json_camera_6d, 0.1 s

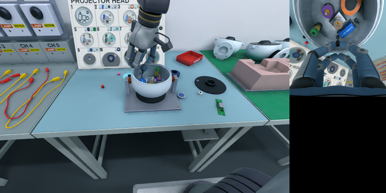R -22 -111 427, -21 58 79, -64 53 -56, 7, tips 18 -11 147, 18 12 147, -18 7 145, -18 -7 145. Base. Head -4 43. Camera 1071, 0 -73 -68
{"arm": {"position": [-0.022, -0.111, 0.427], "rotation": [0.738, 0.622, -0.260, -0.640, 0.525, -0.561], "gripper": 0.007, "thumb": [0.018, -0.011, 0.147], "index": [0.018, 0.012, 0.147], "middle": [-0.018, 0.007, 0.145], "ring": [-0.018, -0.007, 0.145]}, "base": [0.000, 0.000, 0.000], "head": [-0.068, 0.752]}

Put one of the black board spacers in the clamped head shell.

{"arm": {"position": [-0.022, -0.110, 0.428], "rotation": [0.738, 0.622, -0.260, -0.640, 0.525, -0.560], "gripper": 0.000, "thumb": [0.018, -0.006, 0.145], "index": [0.018, 0.006, 0.145], "middle": [-0.018, 0.005, 0.144], "ring": [-0.018, -0.005, 0.144]}, "base": [0.000, 0.000, 0.000], "head": [-0.070, 0.752]}
